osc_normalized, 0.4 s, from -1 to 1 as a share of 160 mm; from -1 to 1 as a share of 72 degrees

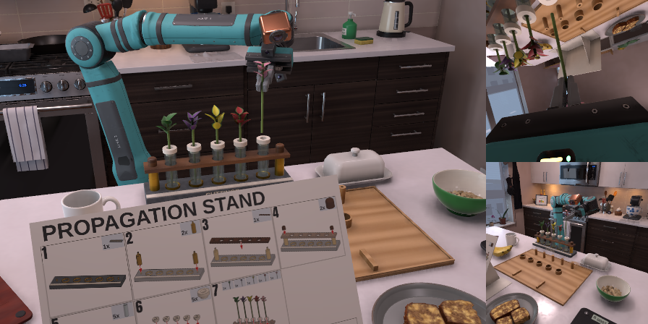R 394 291 265, 84 -34 -41, 38 93 0, 5. Camera 1488 79 582, -90 14 -42, 15 99 -1

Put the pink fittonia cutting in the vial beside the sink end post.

[-0.013, 0.008, -0.013, 0.001, -0.003, 0.004, 0.90]
